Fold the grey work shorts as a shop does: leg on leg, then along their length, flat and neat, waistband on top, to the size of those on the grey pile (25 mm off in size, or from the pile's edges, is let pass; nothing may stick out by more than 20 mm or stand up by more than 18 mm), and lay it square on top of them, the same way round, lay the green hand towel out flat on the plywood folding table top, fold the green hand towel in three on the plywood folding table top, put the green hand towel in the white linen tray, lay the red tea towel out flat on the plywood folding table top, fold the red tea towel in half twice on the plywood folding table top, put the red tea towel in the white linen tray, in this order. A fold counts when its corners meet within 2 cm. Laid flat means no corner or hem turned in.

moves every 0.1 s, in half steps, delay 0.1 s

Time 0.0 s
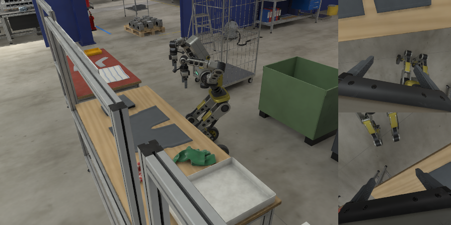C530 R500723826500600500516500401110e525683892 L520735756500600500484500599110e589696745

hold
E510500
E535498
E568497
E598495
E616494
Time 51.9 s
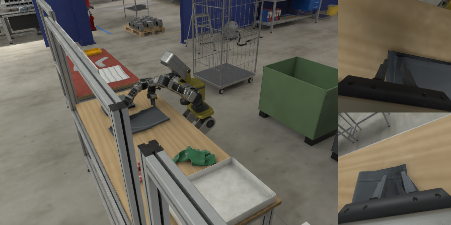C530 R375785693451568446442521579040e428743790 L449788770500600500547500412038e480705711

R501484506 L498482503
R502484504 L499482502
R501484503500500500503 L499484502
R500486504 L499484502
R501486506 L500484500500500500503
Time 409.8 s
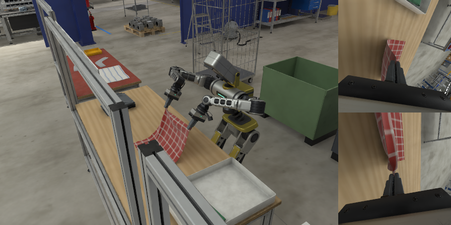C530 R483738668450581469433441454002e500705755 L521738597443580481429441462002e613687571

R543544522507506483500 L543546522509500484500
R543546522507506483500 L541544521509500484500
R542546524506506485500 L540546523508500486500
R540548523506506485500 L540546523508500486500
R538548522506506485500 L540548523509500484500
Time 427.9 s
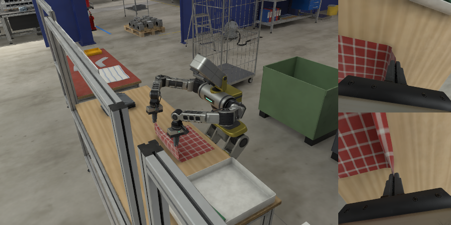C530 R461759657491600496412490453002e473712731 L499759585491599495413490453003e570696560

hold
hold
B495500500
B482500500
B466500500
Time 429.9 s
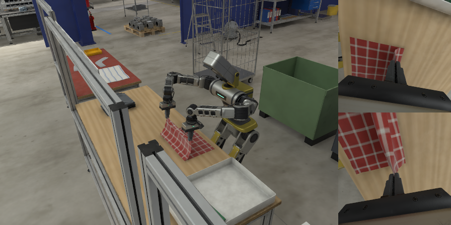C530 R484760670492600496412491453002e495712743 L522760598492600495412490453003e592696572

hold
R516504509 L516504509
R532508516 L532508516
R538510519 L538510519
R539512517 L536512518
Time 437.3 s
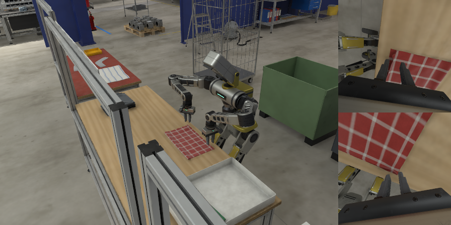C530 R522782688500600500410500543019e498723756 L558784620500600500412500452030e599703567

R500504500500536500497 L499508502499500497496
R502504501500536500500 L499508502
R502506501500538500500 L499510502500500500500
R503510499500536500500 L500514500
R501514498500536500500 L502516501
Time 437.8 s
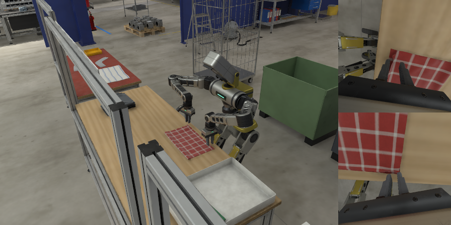C530 R522783688500600500428500570016e497723755 L557787620501600500412500452026e597704567

R500518500500536500500 L499518502
R502518501500534500497 L499518502
R500512500500522500497 L500512500
R501504498500506500497
hold
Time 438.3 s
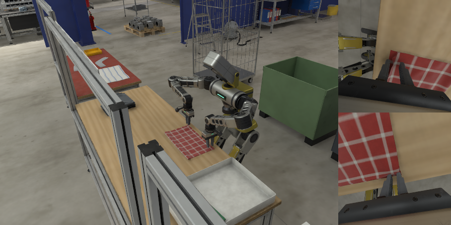C530 R523787688500600500453500588013e497726755 L557791620501600500412500452026e596707567

hold
R500500500500500500500
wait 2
R500502500 L500502500
R499506502 L497504501e494496503
R499510502 L497506501501502503500
R499512502
R502512501 L500504500500500500500
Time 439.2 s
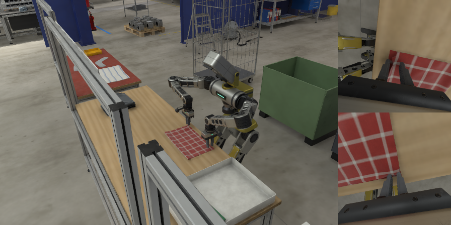C530 R523788688500600500452500588013e497726755 L557792621500600500412500453026e596706567

R502510501 L500504500
R502510501 L500504500
R502510501
R500510500 L500502500
R500510500 L500502500
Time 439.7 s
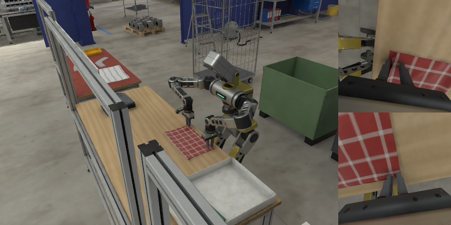C530 R523791688500600500452500588013e497728755 L557793620500600500412500453026e595707567

R502508501
R502506501
R502506501
R500506500
R502506501
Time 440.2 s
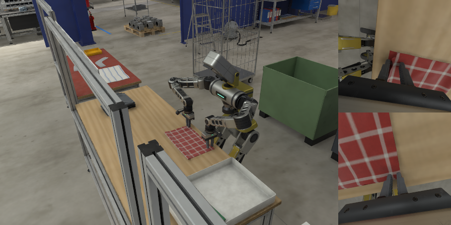C530 R523793688500600500452500588013e498729755 L557793620500600500412500453026e595707567

R500500500
hold
hold
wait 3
L500500500500500500495
hold
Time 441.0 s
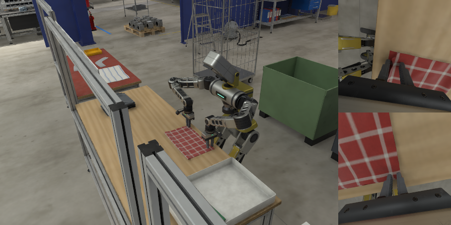C530 R523793688500600500452500588013e498729755 L557793621500600500412500453026e595707567

L498500499
hold
hold
L500500500500500500494
hold
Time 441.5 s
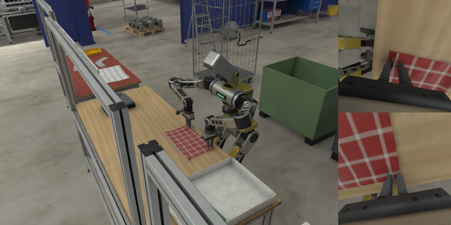C530 R523793688500600500452500588013e498729755 L557793620500600500412500453015e595707567

L500500500500500500495
L498500499
L498500499500500500491
L498500499
L498500499
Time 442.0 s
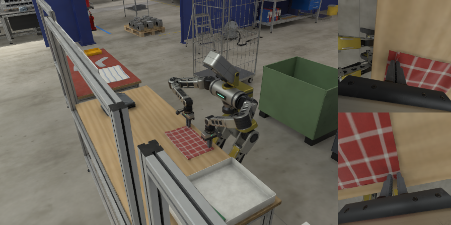C530 R523793688500600500452500588013e498729755 L557793620500600500412500453002e595707567

hold
hold
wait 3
R498490499500500500505 L500492500
R498480499500500500511 L500486500
R498476499 L500484500
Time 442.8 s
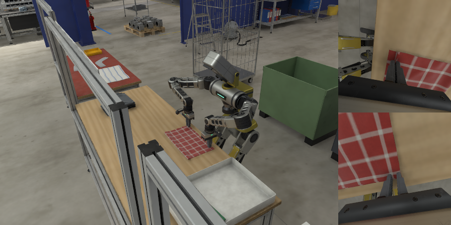C530 R523792688500600500452500588023e498728755 L556792620500600500412500453002e595707567

R497476498500500500505 L500484500
R491478495 L500488500
R486482492500500500504 L500490500
R483484490 L500492500
R480486491500500500503 L500492500
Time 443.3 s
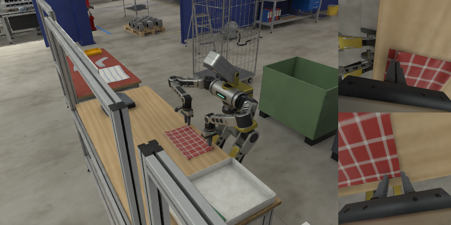C530 R521786687500600500452500588033e497726755 L556788620500600500412500453002e597705567

R480486491 L500492500
R483488490 L500494500
R491492492
hold
R500500500 L500500500
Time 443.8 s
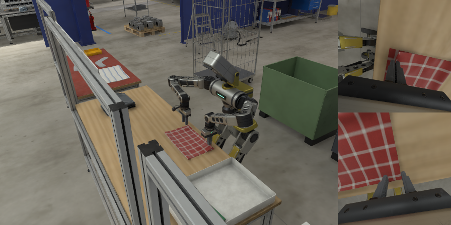C530 R517783685500600500452500588036e497724754 L556787620500600500412500453002e597704567

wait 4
R500502500
hold
hold
hold
L505500503498500503500
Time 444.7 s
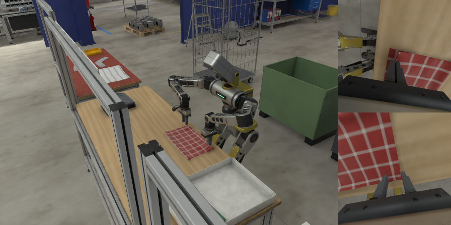C530 R517783685500600500452500588036e497724754 L556787620500600500412500453002e597704567

L509500505496498507500
L510502503496498507500
L510504503495500509500
L510506503494500510500
L510506503494500510500
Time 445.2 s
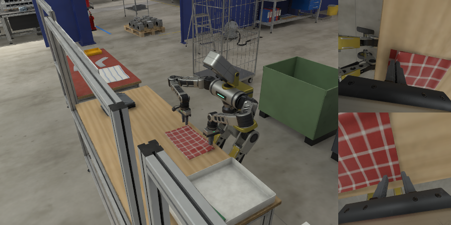C530 R517783685500600500452500588036e497724754 L559787621493600496412492452002e598704567

L505508503494500510500
L502510501494500510500
L500512500e492502502
L498512499
L496512500
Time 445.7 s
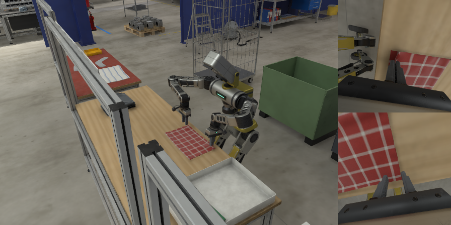C530 R517783685500600500452500588036e497724754 L560790621485599492413483453002e597705567

L496512500
L497508498
L498502499
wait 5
L502498501
hold
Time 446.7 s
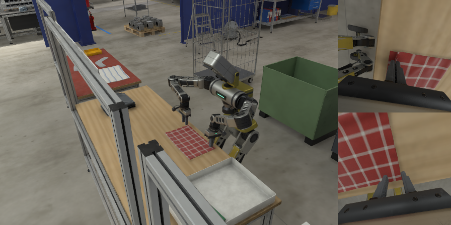C530 R517783685500600500452500588036e497724754 L559792621485599492413483453002e596707567

L500500500
hold
L500500500500500500511
L503500502
L507502504501500503518
L509502505
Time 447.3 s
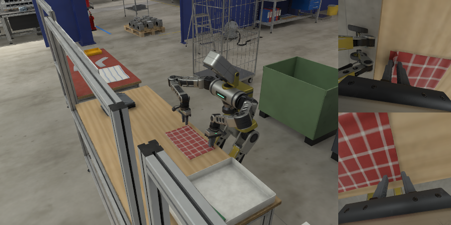C530 R517783685500600500452500588036e497724754 L559792622485599492413483453013e596707567

L509502505500500500511
L509500505
L509500505
L505500503
hold
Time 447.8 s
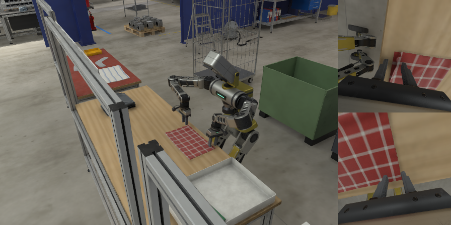C530 R517783685500600500452500588036e497724754 L562792623484598492413482453036e596707567

hold
L501488489500500500508
L501486487
hold
hold
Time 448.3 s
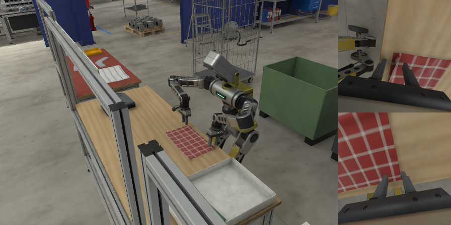C530 R517783685500600500452500588036e497724754 L562790621484598492413482453044e599706566

hold
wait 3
L504494481506500485503
L508488461512500475504
L513488452510500483500
L519496451505500491500e567520483
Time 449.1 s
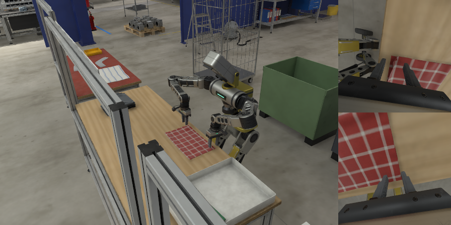C530 R517783685500600500452500588036e497724754 L563789617494600496412493453048e604705565

L523500451503500495500e571526485
L526500450502500497500
L525500452500500496500
L525500456500500496503e557528497
L515500474
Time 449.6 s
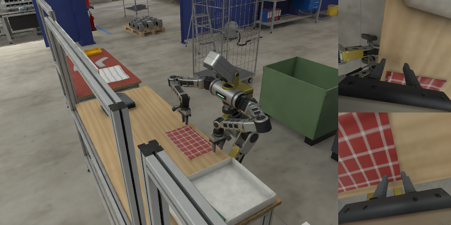C530 R517783685500600500452500588036e497724754 L569788604500600500412500453048e623710562

L506502490
hold
hold
hold
hold
L491496516500500500493
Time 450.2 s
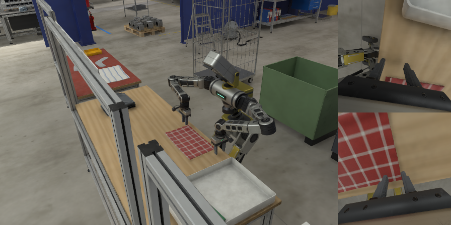C530 R517783685500600500452500588036e497724754 L571789600501600500412501453051e628713561

L482494531500500500486
L479496537
L481496538500500500493
L481498538
L480500535502500501495
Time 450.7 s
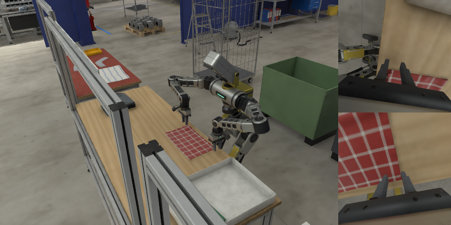C530 R517783685500600500452500588036e497724754 L567787608501600500412500453030e618711562

L480502535
L481508533
L487520523e460500510
L493528512
L497520505
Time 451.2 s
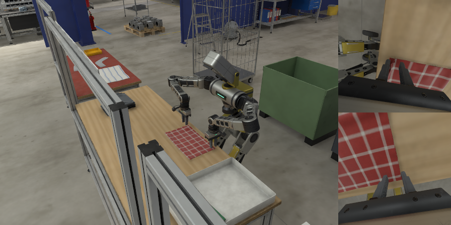C530 R517783685500600500452500588036e497724754 L562790616501600500412501453025e605710564

L500508500
hold
hold
L503500502
L508500502499500502500
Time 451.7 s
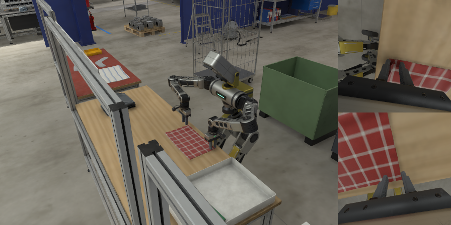C530 R517783685500600500452500588036e497724754 L562792617500600500412500453025e604711564

L508500502
L508500502
L508500502
L508500502
L508502502
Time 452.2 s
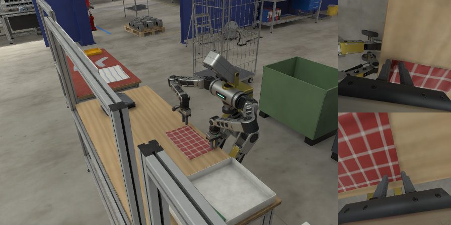C530 R517783685500600500452500588036e497724754 L564792617500600500412500453025e605712564

L508502502
hold
hold
hold
L502500501
L505500503
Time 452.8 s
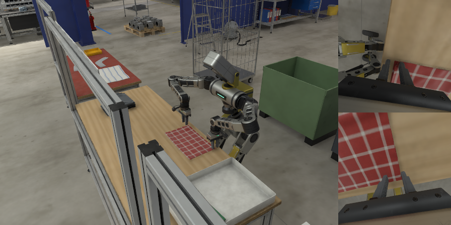C530 R517783685500600500452500588036e497724754 L566793618500600500412500452025e605712563

L508500502
L508500502
L506500501
L505500503
L503500502
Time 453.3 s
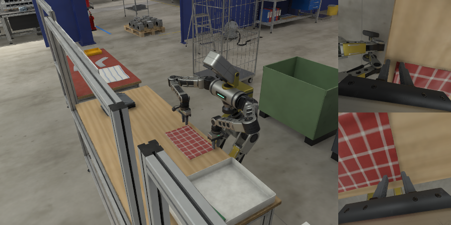C530 R517783685500600500452500588036e497724754 L567793618500600500412500453025e606712563

hold
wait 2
L503500502
L505500503
L505502503499502497500
hold
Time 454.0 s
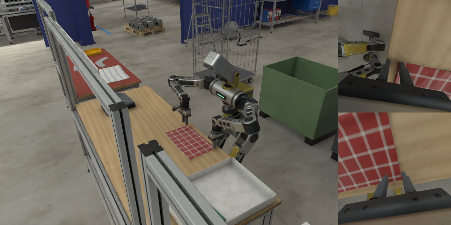C530 R517783685500600500452500588036e497724754 L568793619500600500412500453025e606712563

L502504501500500500500
L502504501
L500506500
L500506500
L500500500
